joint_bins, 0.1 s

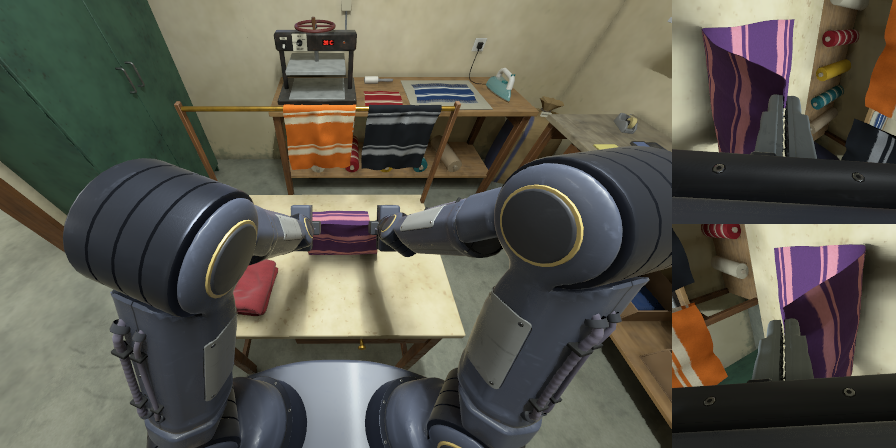R joints -48 30 -37 124 46 -13 -127, 509 -124 1050, 71 4 -70, -70 1 -71, 2. L joints -62 39 -48 121 40 -7 -110, 510 80 1049, 71 -4 -71, 71 0 71, 2. Torso joints 590. Base. Head 0 50. Camera 49 0 1599, 64 0 -77, 0 -100 0

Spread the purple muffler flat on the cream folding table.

133 130 135 134 120 123 137 1 133 128 137 134 133 122 124 0 128 128 128 128 128 128
